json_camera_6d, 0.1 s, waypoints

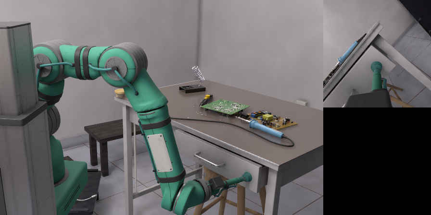R 282 225 1195, 78 -6 63, 40 81 -43, 0. Camera 604, 1 -95 -31
{"arm": {"position": [0.282, 0.225, 1.195], "rotation": [0.484, -0.584, -0.651, 0.405, 0.809, -0.426], "gripper": 0.000}}

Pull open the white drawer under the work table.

{"arm": {"position": [0.231, 0.236, 1.156], "rotation": [0.486, -0.581, -0.653, 0.400, 0.812, -0.425], "gripper": 0.000}}
